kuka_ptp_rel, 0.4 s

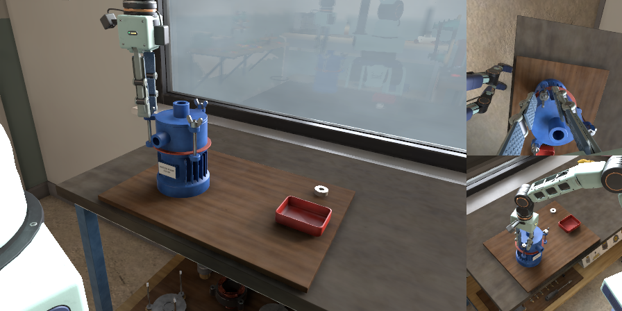R joints -38 35 7 95 -5 50 97, 414 359 212, 0 1 -100, 77 64 1, 34. Torso joints 438. Base. Camera 58 -273 423, 64 64 -42, 72 -69 4

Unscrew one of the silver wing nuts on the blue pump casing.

PTP_REL {A1 7.66, A2 1.22, A3 10.49, A4 -0.23, A5 -7.84, A6 0.87, A7 -40.96}
GRIP(6.4)
